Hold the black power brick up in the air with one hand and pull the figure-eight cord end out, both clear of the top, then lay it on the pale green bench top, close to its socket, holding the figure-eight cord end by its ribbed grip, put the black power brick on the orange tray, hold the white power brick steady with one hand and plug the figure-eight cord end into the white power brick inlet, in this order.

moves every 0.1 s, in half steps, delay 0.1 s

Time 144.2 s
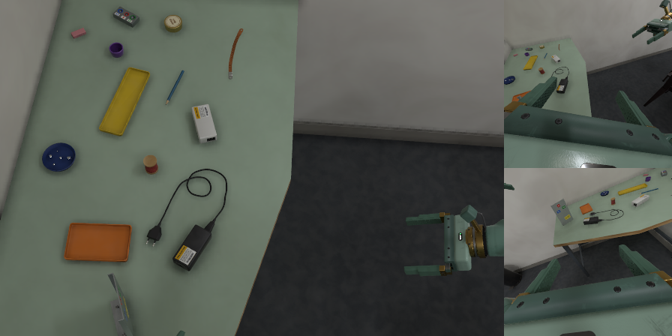C561 R586824385410543510515509598110e663811313 L483805323535539585584526453110e465800206

hold
B501500500
B503498501
B505496503
B508495505
B511493506
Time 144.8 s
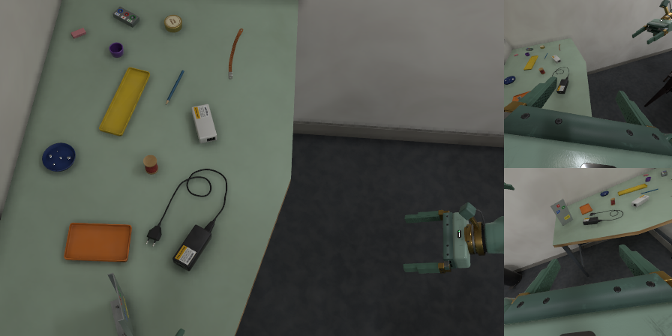C561 R586824388410543510515509599110e663812317 L483805324534539585585526454110e466800208

B513491507
B516490509
B519489511
B521487512
B523485512
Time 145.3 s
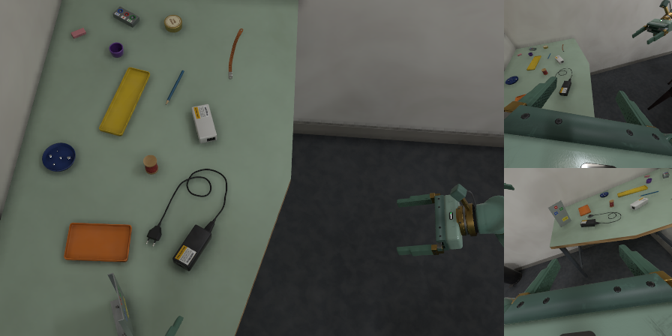C561 R583824398410543507511509599110e662811327 L482805331532539586586526456110e468800213

B525484513
R502500501 B527483515
B529482516
B531482517
B532481517
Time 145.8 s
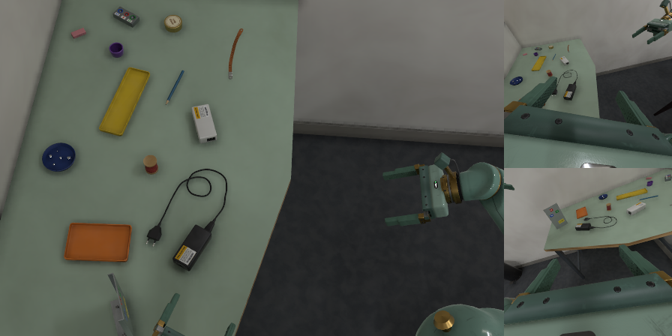C561 R577824416410543502506509599110e660811349 L480806343527539588588526461110e473800224

B533479518
B534479519
B535478519
B535478519
B536478520
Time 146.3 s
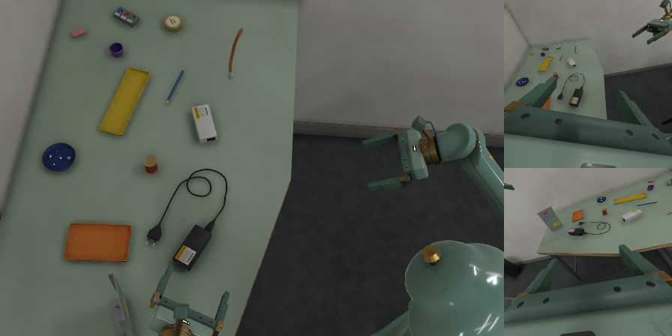C561 R568824437410543495499509600110e656811376 L477806358521539590591526468110e478800238

B536478520
B536477520
B536478519
B536478519
B535478519
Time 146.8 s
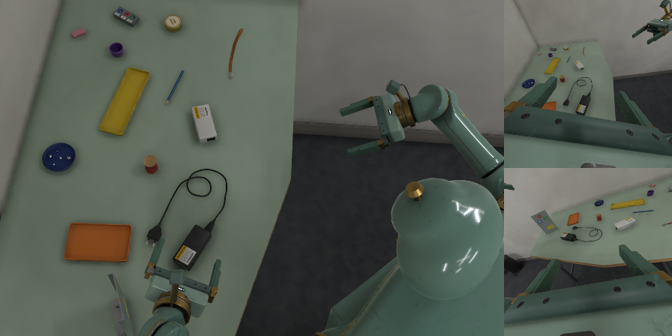C561 R555824462410543488490509599110e648811411 L471806375513539591593526475110e482800257

B534479519
B533480518
B532480517
B530481516
B528483515
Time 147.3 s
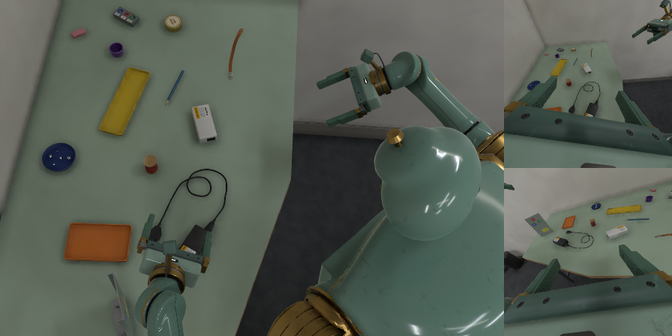C561 R545824479411543482484509598110e641811432 L466806388507539592595526481110e484800269

L501498498 B526484515
B525484514
B523486512
B520488511
B517489510
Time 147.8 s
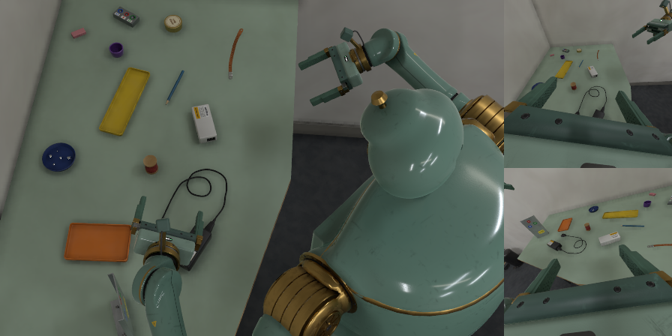C561 R535824493412543477479509597110e633811452 L461805398503539592596526486110e486800281

B515490508
B513492507
B510493506
B508495504
B505497502
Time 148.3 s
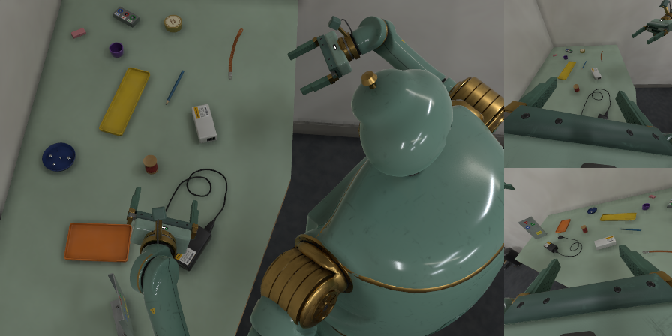C561 R529824501413543475476509597110e628811463 L458806403500539592596526489110e486800288

hold
hold
hold
hold
hold
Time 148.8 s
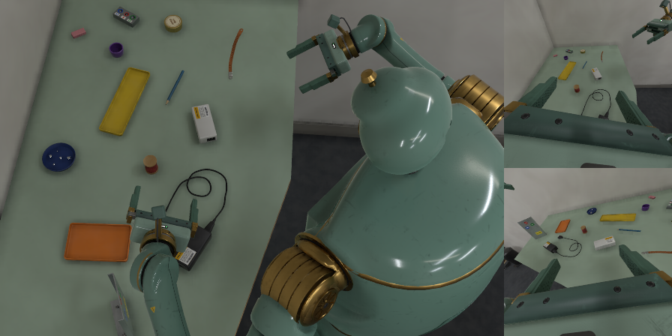C561 R529824501413543475476509597110e628811464 L458805403500539592596526489110e486800289

R493502488500498500494 L501510498497502501500
R487506472501496498460 L502524497493504500496
R477514451504494498460 L504544498487506499500
R465518432504492498468 L504562498482508498495
R459522416504492498500e485522471 L503580495478510498500e486500510
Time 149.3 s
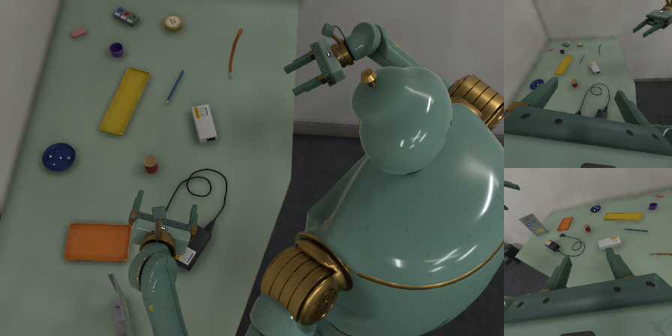C561 R525827493415544472473507596050e627813463 L459813403503546589596525484102e485800289

R454526408505490496500e480524468 L505590492473512497496e485504516
R454526406505488496500e475520472 L505594492472514496500e484504521
R454524406505488496500e474518474 L505594492473514497496e484506525
R454526406505490496500e470520473 L505594492472512499500e484512528
R453524407505490496500e467520474 L505592492472512499496e485516533
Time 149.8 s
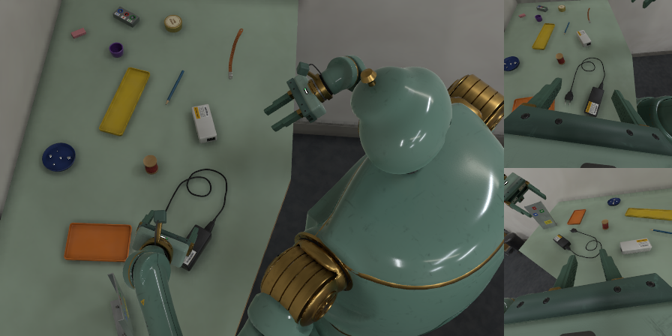C561 R511835465420549466463504593042e620820453 L460841401516567572593515465094e480802295

R454524406505488496500e462516473 L505592492472514496500e488518537
R456526407505488496500e461514472 L507590490472512496495e490518541
R454526408505490496500e459514468 L505580492475510498500e494518539
R456524410505490496500e456514469 L503566492479510499500
R461522417505490496500e459510471 L503548495486508500500
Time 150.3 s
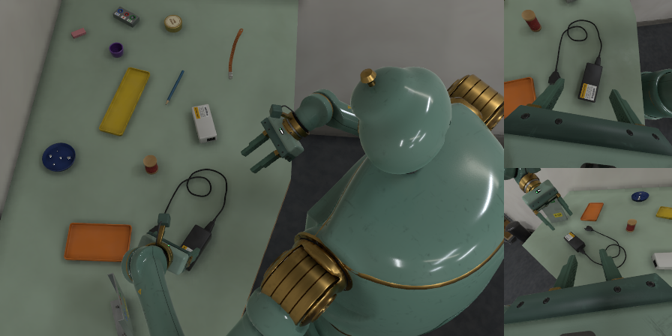C561 R498842440426554460454501589042e609824445 L462864399526581552588502453085e478807306

R465520429505492496500e464508474 L502530497490504501500
R476512449502494497500e471504481 L502514497
R487508468501496498500
R495502485 L500498500500500500500
hold
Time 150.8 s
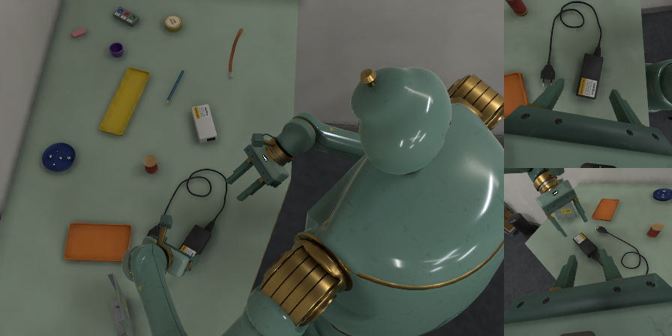C561 R492845428429557458449500586042e602825440 L462868398527584548587500451085e478808308

R500500500
hold
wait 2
L502508501
L505518503500500500490
L507528504
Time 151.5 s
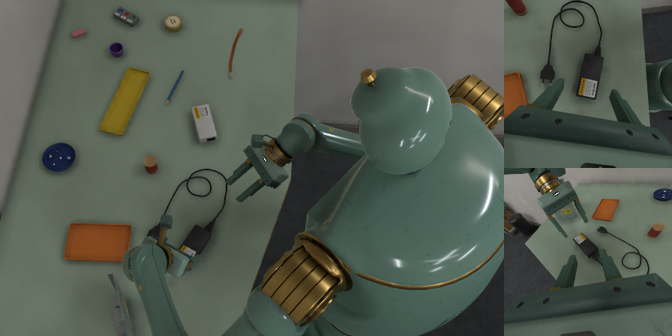C561 R492845428429556458449500586042e602825440 L463870399527584548587500451085e478808309

L508538505499502502495
L510544507
L511544509
L507538507
L504528505
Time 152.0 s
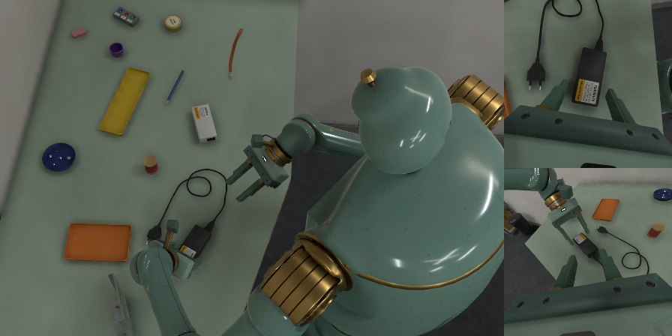C561 R492845428429557458449500586042e602825440 L465881401527584547587500450070e481812313

L503516502
L502508501
L500504500
hold
hold
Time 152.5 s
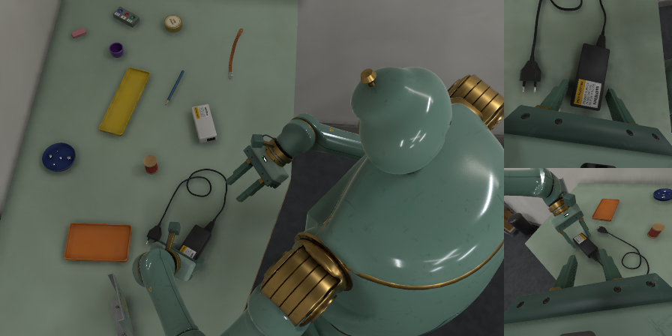C561 R492845428429556458449500586042e602825440 L465884401527584547587500450070e483814315

L502498501500500500460
L502500501500500500460
L500500500500500500460
L500500500500500500490
L500500500500500500490
L500500500500500500490
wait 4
L501492498
L501484498
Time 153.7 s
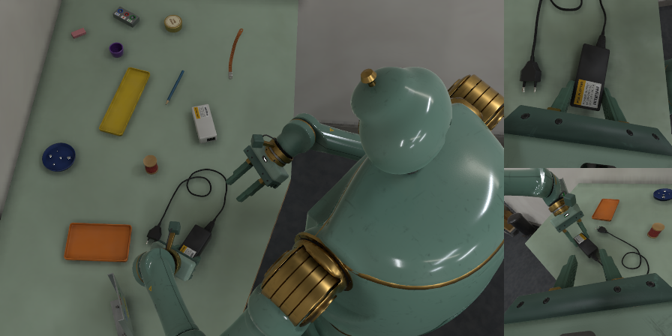C561 R492845428429556458449500586042e602825440 L465884401527584547587500450050e483814315

R496504495 L497472501501502498500
R491508492 L496462502501508498500
R481518485 L494458506500516500500
R475526479 L492458512500522500500
R473528475 L487462516501528498500
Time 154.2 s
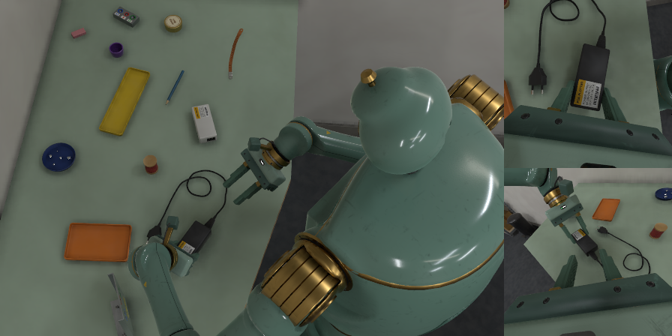C561 R489849425429556458449500586042e599825437 L464875402531584544582500443050e477810316

R472528477 L488466518501532498500
R479520481 L488468518501534498500
R489512488 L487468520500534500500
R496506495 L487470516500530500500
L491476513501526498500
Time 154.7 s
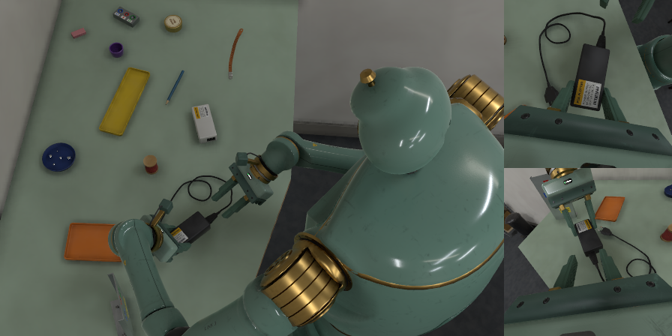C561 R483854420429556458449500586042e595826434 L461868406542584534563500422050e470807325

L493482510503518499500
L496488507502512501500
L498494503500506500500
hold
hold
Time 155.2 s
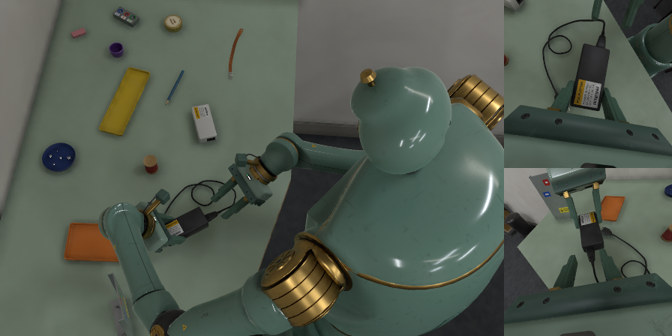C561 R483854420429556458449500586042e594826434 L459864409547584527550500413050e467805331

hold
hold
R495504497
R489510495500500500494
R481516492
R477520492
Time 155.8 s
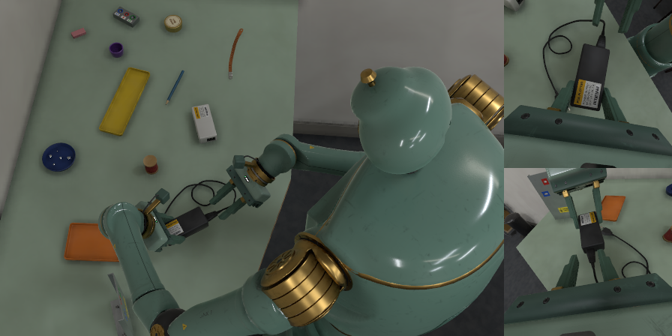C561 R481857419429556458449500586036e592825433 L459864409547584527550500413050e467805331

R479522491500500500500
R485520493e483498486
R492514495
R498508496
R500504500
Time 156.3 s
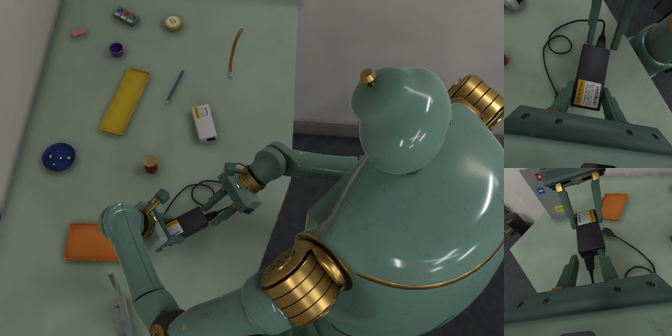C561 R477861418429556458449500586036e588825431 L459864409547584527550500413050e467805331

hold
hold
R501498498500500500464
hold
R501500498
hold
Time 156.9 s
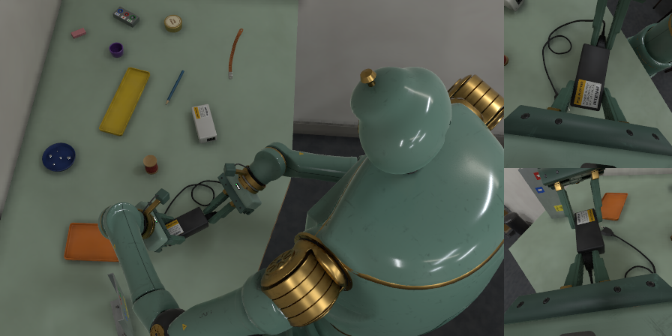C561 R477862418429556458450500586018e588825431 L459864409547584527550500413050e467805331

hold
L500496500
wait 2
R504500500
R508500503 L498498499
R515500507 L495498497
R520500510 L492498495
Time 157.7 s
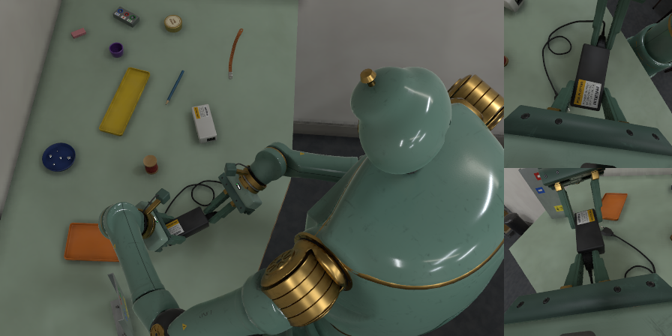C561 R477861418428556458450500586018e589825431 L460864409548583527550500413050e467805331

R526502515 L485498490
R533504519 L479498489
R536504521 L475498486
R530502520 L480496490
R518498512 L492496495
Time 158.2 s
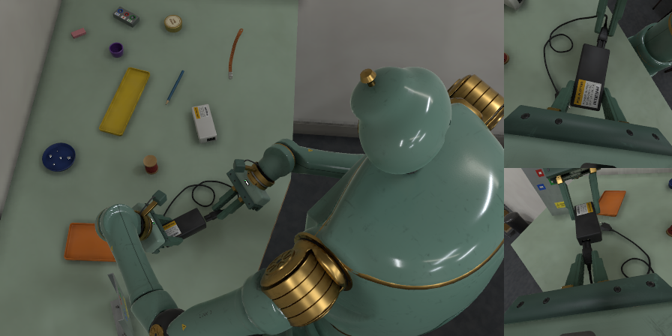C561 R483862421429556458450500586016e593826433 L457864408548584527550500413050e467805331

R508500505 L498498496
R503498502
hold
hold
hold
R499510497 L501498498500504500500
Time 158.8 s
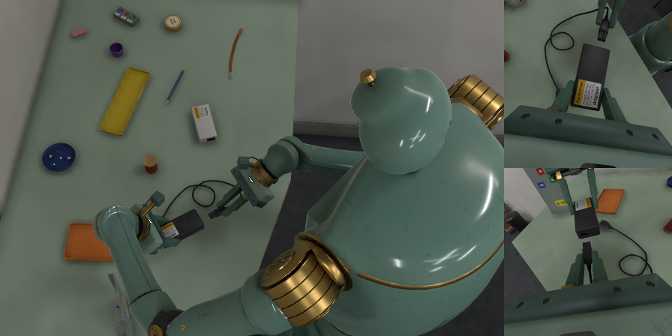C561 R484862422429556458449500586016e595826434 L457864407547584527550500413050e466804331

R494522494 L502498497500508500500
R488536492 L503498495501514498500
R483550489e474498481 L503498495501520498500
R483560489e469498478 L503498492500526500500
R483560489502502501500 L507498490500530500500
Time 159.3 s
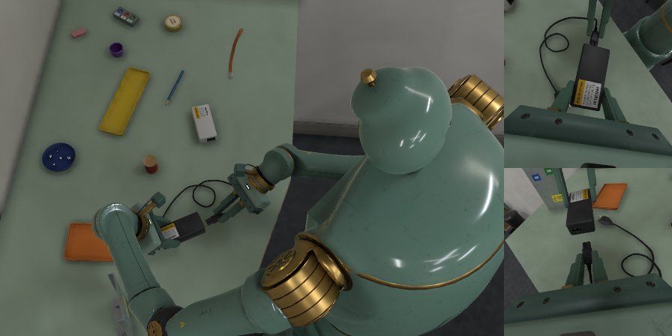C561 R482870421429556458449501586016e591825432 L457864406550583522541500409050e465804333

R488552492 L507498490500532500500
R493540496 L507498490500532500500
R498528499 L504498491500532500500
R500516500 L504498491500532500500e501498524
R501508498 L504498491500528500500
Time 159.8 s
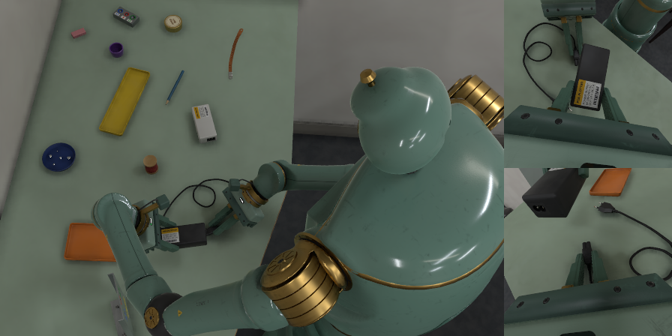C561 R479883419428556459450500586016e584824429 L458864403555584505508500400050e464802340

L504498491500522500500
L503498495500516500500
R502502501500500500523 L501498498500510500500
L501498498
L501498498498502499500
